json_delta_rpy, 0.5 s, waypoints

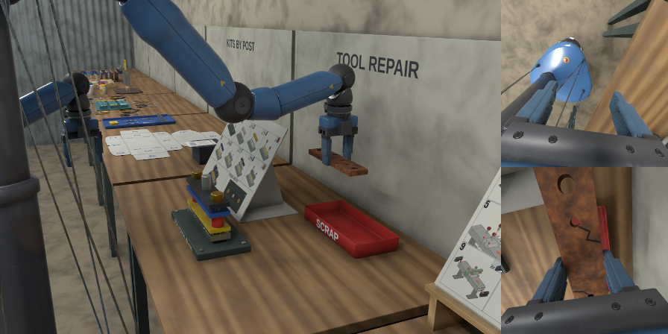R 572 -471 191, 0 0 -100, 81 -59 0, 54. L 251 199 162, 0 0 -100, 91 -42 0, 80. Base. Camera -637 -990 569, 80 53 -29, 55 -83 0

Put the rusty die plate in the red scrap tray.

{"right": {"position": {"x": -0.6, "y": 0.8, "z": -48.2}, "rotation": {"roll": 0.0, "pitch": -0.1, "yaw": 0.0}, "grip": 0.47}, "left": {"position": {"x": -0.7, "y": 0.2, "z": -52.3}, "rotation": {"roll": -0.1, "pitch": -0.1, "yaw": 0.0}}, "base": {"forward": 0.0, "left": -0.1, "turn_left": 0.0}}
